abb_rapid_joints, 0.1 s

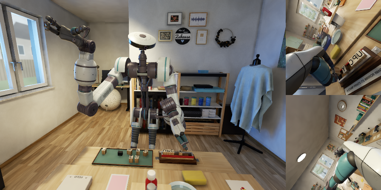R joints 65 16 -1 127 13 -75 101, 705 -222 710, 75 64 16, 63 -77 12, 119, tips 21 -14 152, 30 130 154, 6 130 155. L joints 20 16 -4 128 -18 -99 0, 565 356 82, -5 47 -88, -98 -18 -4, 11, tips 21 -36 153, 23 -78 155, 9 -55 79. Torso joints 538. Base. Camera 1339 273 546, -95 -20 -22, -21 98 1
T_ROB_R: MoveAbsJ [64.6,16.4,-0.6,126.9,13.1,-74.7,100.7], vmax, fine, tool0;
T_ROB_R: g_MoveTo 119.0;
T_ROB_R: Set_thumb [21.3,-13.6,151.9];
T_ROB_R: Set_index [29.9,129.6,153.6];
T_ROB_R: Set_middle [5.7,130.3,154.5];
T_ROB_L: MoveAbsJ [20.1,15.7,-3.8,128.0,-17.5,-99.0,0.4], vmax, fine, tool0;
T_ROB_L: g_MoveTo 10.7;
T_ROB_L: Set_thumb [21.4,-35.7,152.6];
T_ROB_L: Set_index [23.3,-78.4,154.6];
T_ROB_L: Set_middle [9.0,-55.2,78.8];
Set_torso [537.5];
Set_base [0.0,0.0,0.0];

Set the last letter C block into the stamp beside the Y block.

T_ROB_R: Set_thumb [21.2,-13.5,151.9];
T_ROB_R: Set_index [30.0,129.5,153.6];
T_ROB_R: Set_middle [5.7,130.2,154.5];
T_ROB_L: MoveAbsJ [19.6,15.6,-3.9,128.0,-17.7,-98.3,0.8], vmax, fine, tool0;
T_ROB_L: g_MoveTo 0.0;
T_ROB_L: Set_thumb [23.3,-50.1,148.7];
T_ROB_L: Set_index [25.3,-64.6,150.4];
T_ROB_L: Set_middle [9.0,-55.2,78.7];
Set_base [0.0,-0.1,0.0];
